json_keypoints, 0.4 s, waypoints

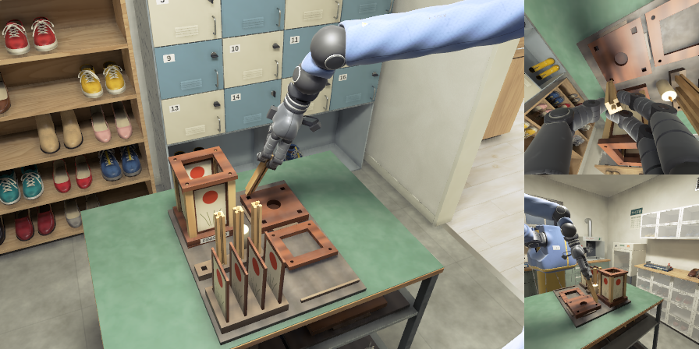R 851 -196 204, 32 21 -93, -78 61 -13, 3, tips 0 -17 176, 15 17 179, -15 1 175. Base. Camera 67 369 880, 65 -46 -61, -56 -83 2
{"arm": {"points": [813.3, -220.8, 314.7, 860.2, -202.8, 205.1, 842.3, -188.8, 202.2], "thumb": [0.0, -16.5, 175.9], "index": [15.2, 17.0, 178.6], "middle": [-15.2, 0.8, 175.1]}, "base": [0.0, 0.0, 0.000]}

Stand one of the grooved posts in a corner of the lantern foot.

{"arm": {"points": [812.2, -219.5, 306.7, 858.3, -201.4, 196.9, 842.9, -188.9, 194.3], "thumb": [0.0, -8.6, 172.7], "index": [15.2, 1.4, 172.7], "middle": [-15.2, 0.9, 175.2]}, "base": [0.1, -0.2, 0.000]}
